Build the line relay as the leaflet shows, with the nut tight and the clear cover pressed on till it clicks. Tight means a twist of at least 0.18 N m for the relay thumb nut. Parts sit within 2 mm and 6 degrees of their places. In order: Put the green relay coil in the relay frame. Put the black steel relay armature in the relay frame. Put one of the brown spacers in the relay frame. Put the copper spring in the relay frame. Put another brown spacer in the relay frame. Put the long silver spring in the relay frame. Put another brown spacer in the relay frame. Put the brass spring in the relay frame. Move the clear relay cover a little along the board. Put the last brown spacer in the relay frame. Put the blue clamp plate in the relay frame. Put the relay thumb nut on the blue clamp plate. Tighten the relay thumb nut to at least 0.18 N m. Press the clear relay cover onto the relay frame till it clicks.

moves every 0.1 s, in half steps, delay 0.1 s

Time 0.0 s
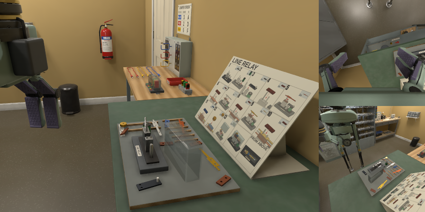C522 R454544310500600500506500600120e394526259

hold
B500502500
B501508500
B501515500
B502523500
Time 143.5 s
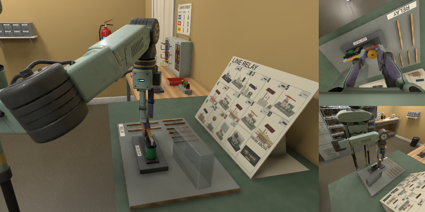C522 R488575411499600500495500600030e456535329

R502500501501374498500
R501500498500378497486e510524503
R500500500500412500500
R500500500500462500500
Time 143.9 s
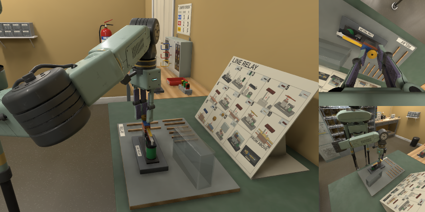C522 R488575411500600501426500568030e457537329

hold
hold
R500500500500500500500
hold
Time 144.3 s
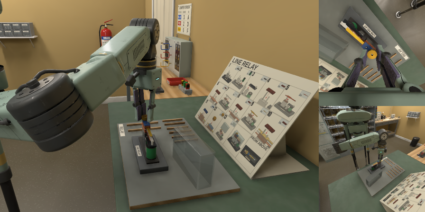C522 R488576411500600501416500554023e458539329

R500500500500500500490
R500500500500504500500
R500500500500540500500
R500500500500588500500
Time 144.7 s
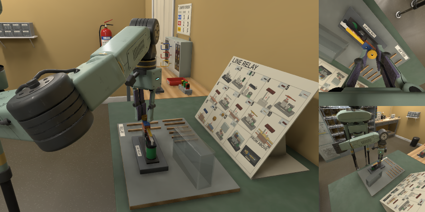C522 R488576411500600501417500556023e457538329

R500500500499618502500
R500500500499626502500
R500500500499628502500e474444501
R500500500500628500500e483464500
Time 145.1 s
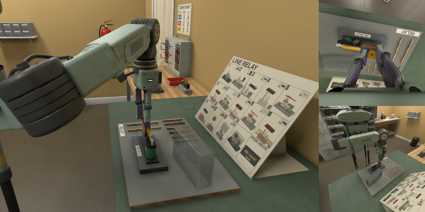C522 R488576411499600500473500596023e455531329

R500500500500628500500e490480500
R500500500499626502500e502502501
R500500500499626502500e500498503
R500500500499626502500e502502501
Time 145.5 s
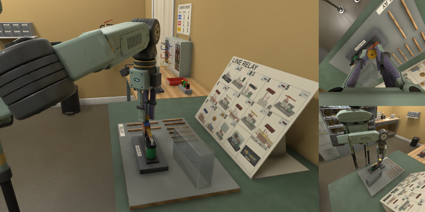C522 R488576412499600501568500574022e452527329

R500500500499626502500e502502501
R500498500499626502500e500498500
R500498500499626502500e502502501
R501498498499628502500e499496502
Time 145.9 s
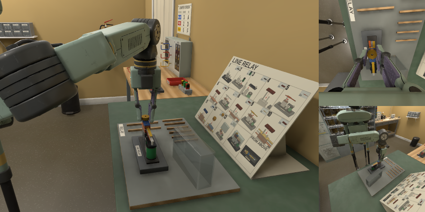C522 R488576412499600501600501505022e452527329

R501498498499626502500e502502501
R501498498499628502500e500500500
R501498498499628502500e500500500
R501498498499626502500e502502501
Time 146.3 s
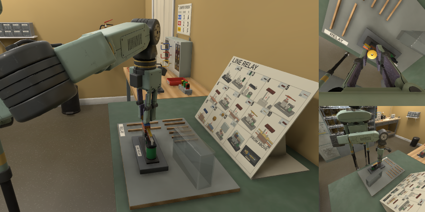C522 R488576412500600501557501418022e452527329

R501498498500626503500e497494500
R501498498500628503500e500500500
R501498498499624502500e498498499
R501498498499626502500e500500500
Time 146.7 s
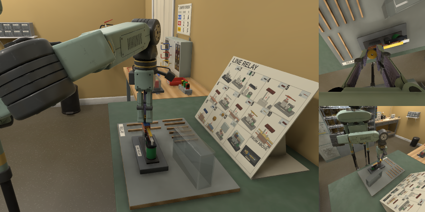C522 R488576412500600501470501405022e452527329

R500498497499624502500e500500500
R500498497499626502500e498496499
R500498497499626502500
R500498497499624502500e484466506
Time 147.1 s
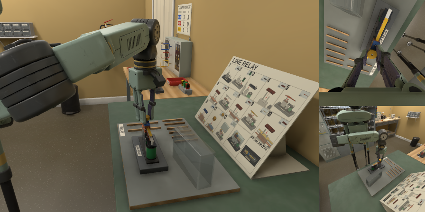C522 R488576411500600501408501462022e451524329

R500498497499588502500e490482503
R500498500499538502500
hold
hold
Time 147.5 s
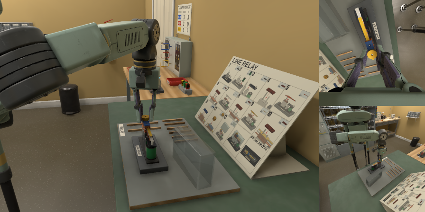C522 R488576411501600501401500511022e450522329

R501498498500500500500
hold
R501498498500500500510
R500498500500500500508
hold
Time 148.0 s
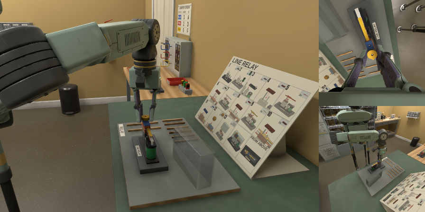C522 R488576411501600501401500512026e450522329

hold
R500500500500482500500
R500500500500436500500
R500502500500394500500
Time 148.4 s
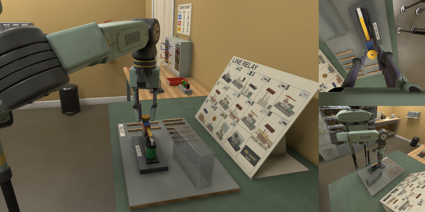C522 R488575411501600501400500502031e450522329

R500502500500378500500e527556497
R502500501501376498500
R500500503501374498500
R499500502500374500500e509516501
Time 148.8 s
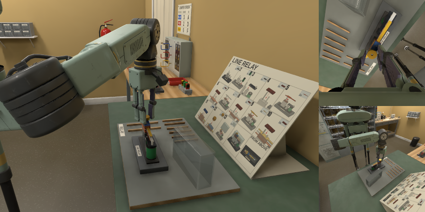C522 R489576411500600502442501418031e456535329

R499500502500376500500e505506504
R499500502500374500500e498496499
R499502502501372498500e499496502
R500500500501374498500e499494502
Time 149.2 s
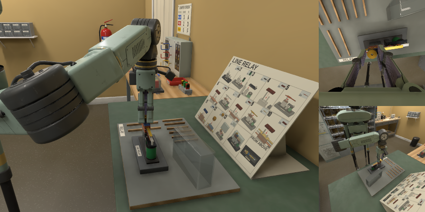C522 R488576412499600501516502401031e456535329

R498500499501374498500e500500500
R500500500501374498500e502502501
R500500500501374498500e499494502
R498500499501374498500e500498503
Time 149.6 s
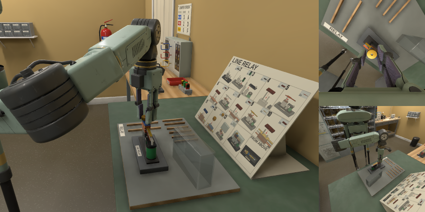C522 R488576412499600501587502451031e456535329

R498500499500374497500e499496502
R498500499501392498485e500502500
R500498500500440500500
hold
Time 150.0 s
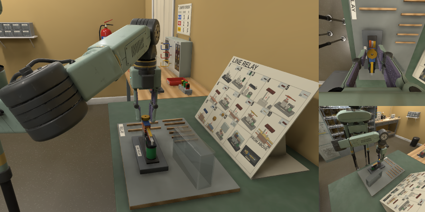C522 R488576412499600501596501529027e456534329

hold
R499500502500500500500
hold
hold
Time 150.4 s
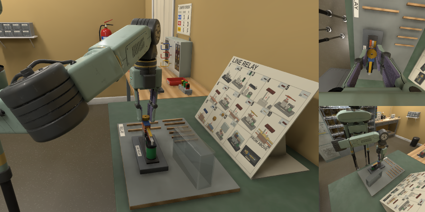C522 R488576411499600501595501532023e456535329

R499500502500500500490
R499500502500516500500
R499500502500554500500
R499500502500590500500
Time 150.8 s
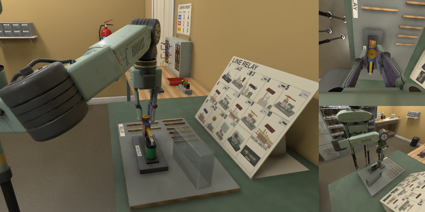C522 R488576411499600501597501525022e456534329

R499500502499604502500
R500500503499608502500
R500500503499606502500e494486501
R502500501500600500500
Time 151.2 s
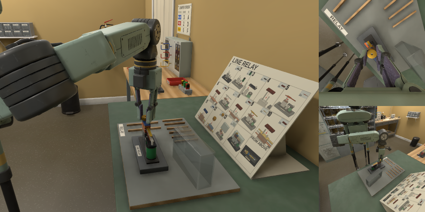C522 R488576411499600501589501453022e452526329

R502500501500586500500e504510498
R502500501500572500500e506512499
R502500501502554501500
R502500501502542501500
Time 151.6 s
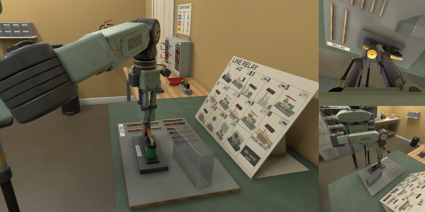C522 R488576412499600501545501411022e452527329

R502500501500536500500e497492500
R502500501500536500500e504508501
R502500501500536500500e507514500
R503500500500536500500
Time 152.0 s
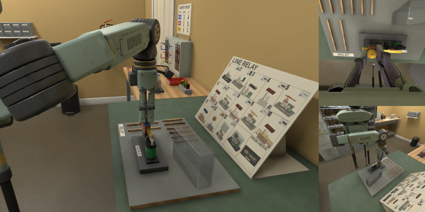C522 R488576412500600501520501402022e452527329

R503500500500536500500
R503500500500536500500
R503500500500536500500e499496502
R503500500500538500500e507512500
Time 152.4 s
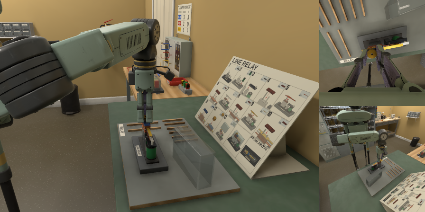C522 R488576412500600501498501400022e451526329

R503500500500536500500e510518500
R503500500500534500500
R503500500500524500500
R503500500500516500500
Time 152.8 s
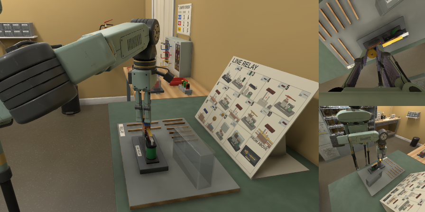C522 R488576412500600501474501404022e452527329

R503500500500514500500
R503500500500512500500
R503500500500512500500
R503500500500512500500
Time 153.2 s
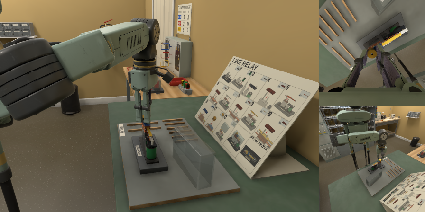C522 R488576412500600501466501406022e452526329

R503500500500514500500
R503500500500514500500
R503500500500512500500
R500500500500500500500
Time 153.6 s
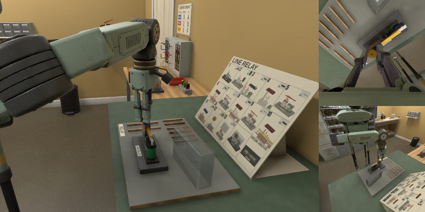C522 R488576412500600501457501410022e451525329

hold
hold
hold
hold
R500500500500508500500e507514497
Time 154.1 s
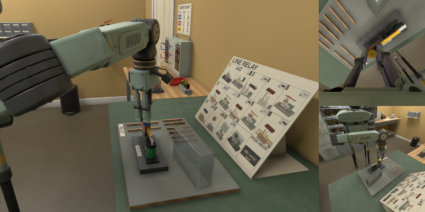C522 R488576412500600501457501409022e451525329

R500500500500518500500e511524498
R500500500500516500500
hold
R500500500500504500500
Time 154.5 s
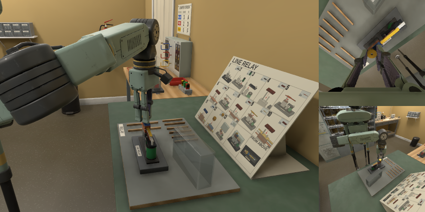C522 R488576412500600501451501413022e453528329

hold
hold
R500500500500502500511
hold
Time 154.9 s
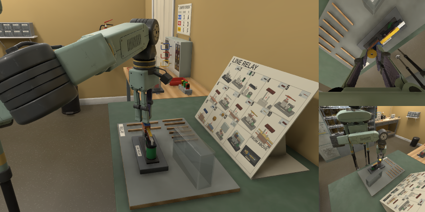C522 R488576412500600501450501413022e452528329

hold
hold
R500498500
R501488498
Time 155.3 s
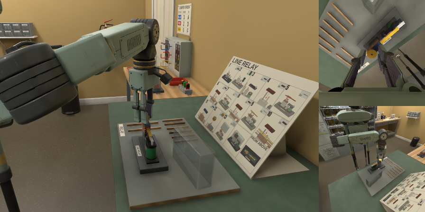C522 R488576412500600501449501414034e452527329

R507480493500502500535
R525478479500514500500
R544484460500526500500e493500490
R566490439499540502500
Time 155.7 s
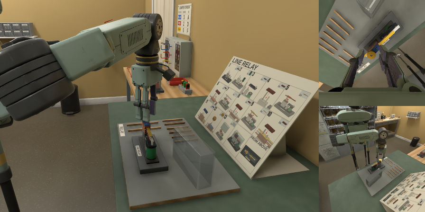C522 R493572408501600501442501419049e451526328

R581494425499548502500
R587496420500552500500
R586494421498552499500
R577496430498546499500
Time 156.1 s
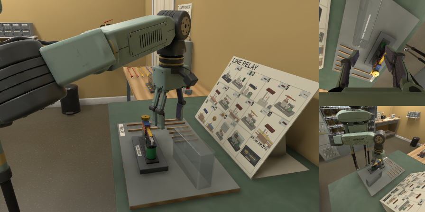C522 R510570392500600501417500444069e450526326

R568496440498538499500
R546498457498526499500
R525498476498516499500
R511498491498508499500
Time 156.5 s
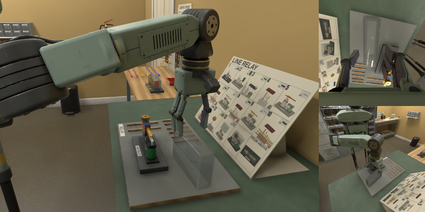C522 R520570383499600501408500461069e450526327

R508498496
R504500498
hold
R500500500500502500500
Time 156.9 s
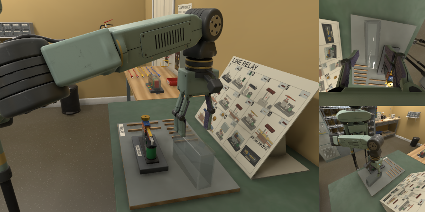C522 R521570382500600500407500464069e451525328

hold
hold
R500510500500500500492
R500522500
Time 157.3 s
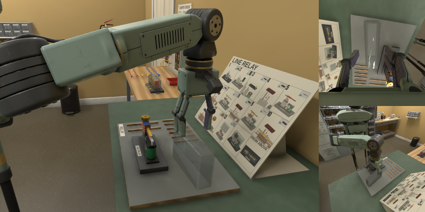C522 R521570382500600500406500465069e451525328

R500532500500502500500
R500536500
R500538500
R500538500
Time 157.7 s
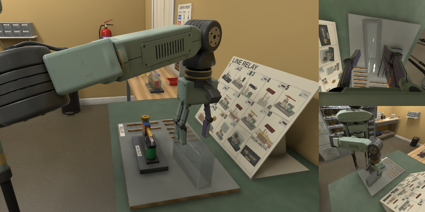C522 R521577382500600500406500465061e451528327

R500532500
R500524500500500500478
R500514500
hold
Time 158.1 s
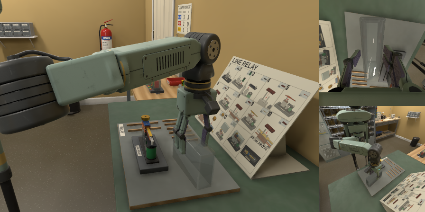C522 R521583382500600500406500465059e451531325

hold
hold
hold
hold
